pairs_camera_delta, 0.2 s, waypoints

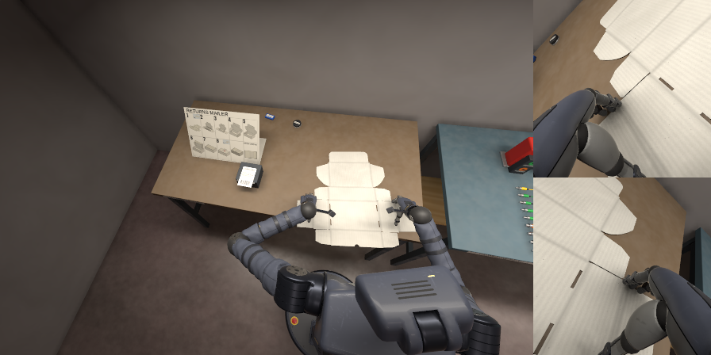R 623 168 1151, 7 55 83, 21 -82 52, 96, tips 15 -12 123, 21 106 124, 6 107 125, -13 107 122, -28 104 102. L 222 162 1199, 7 55 83, -23 82 -53, 96, tips 15 12 123, 21 -106 124, 6 -106 125, -13 -107 122, -28 -104 102. Base. Camera 2022, -10 -45 -89

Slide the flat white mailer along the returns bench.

R: position x=-5 y=+36 z=-14 rotation rx=-1.5 ry=+0.5 rz=+0.5 thumb thumb_x=+0 thumb_y=+0 thumb_z=+0 index index_x=+0 index_y=+0 index_z=+0 middle middle_x=-2 middle_y=-3 middle_z=+0 ring ring_x=+0 ring_y=+0 ring_z=+0 little little_x=+0 little_y=+0 little_z=+0 | L: position x=-1 y=+0 z=+2 rotation rx=-0.6 ry=-0.3 rz=-0.1 thumb thumb_x=+0 thumb_y=+0 thumb_z=+0 index index_x=+0 index_y=+0 index_z=+0 middle middle_x=-1 middle_y=+2 middle_z=+0 | base forward=+0 left=+0 turn_left=+0.0
